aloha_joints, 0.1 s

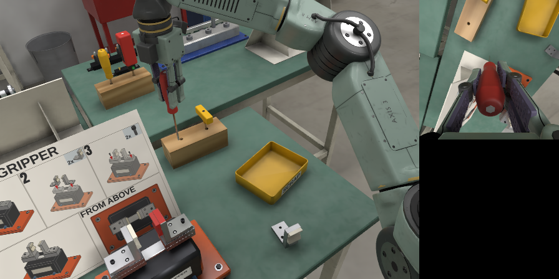R joints 34 121 -80 69 118 -109 -64, 766 63 305, -1 1 -100, -96 -29 1, 26. Torso joints 613. Base. Camera 247 363 697, 59 -45 -67, -66 -75 -8
[0.596, 2.112, -1.403, 1.211, 2.054, -1.894, -1.117, 0.22, 0.613, 0.000, 0.000, 0.000]

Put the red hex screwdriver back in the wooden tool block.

[0.550, 2.127, -1.496, 1.073, 2.043, -1.881, -0.821, 0.14, 0.614, 0.000, 0.000, 0.000]
